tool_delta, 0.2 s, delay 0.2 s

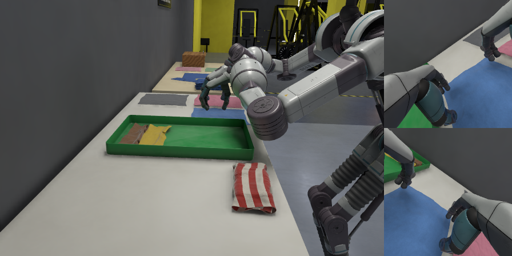R 130 388 1691, 1 100 0, -100 1 2, 58, tips 21 19 153, 30 97 155, 6 97 154. L 120 387 1490, 1 100 0, 100 -1 -10, 58, tips 22 -19 153, 30 -97 155, 6 -97 154. Base. Camera 465, 1 32 95, 100 -2 0

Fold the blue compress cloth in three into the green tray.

R500507540499500499501t500500500i500500500m500500500 L501496542500500498501t500500500i500500500m500500500 B500500500
